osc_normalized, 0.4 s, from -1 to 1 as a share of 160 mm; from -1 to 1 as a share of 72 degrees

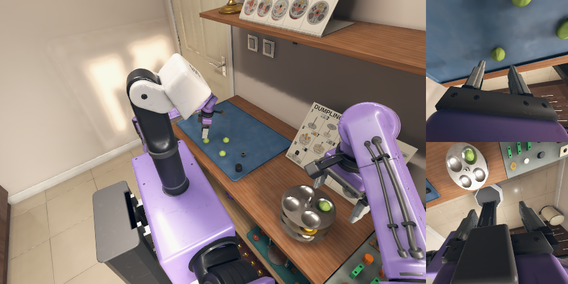R 369 -209 398, 0 0 -100, 0 -100 0, 94. L 333 565 74, -22 9 -97, -38 -93 0, 52. Base. Camera 22 -379 863, 27 71 -66, 90 -43 -10

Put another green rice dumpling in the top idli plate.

[0.000, 0.000, 0.000, 0.000, 0.000, 0.000, -1.00, 0.000, 0.000, -0.045, 0.000, 0.000, 0.000, -0.10, 0.000, 0.000, 0.000]
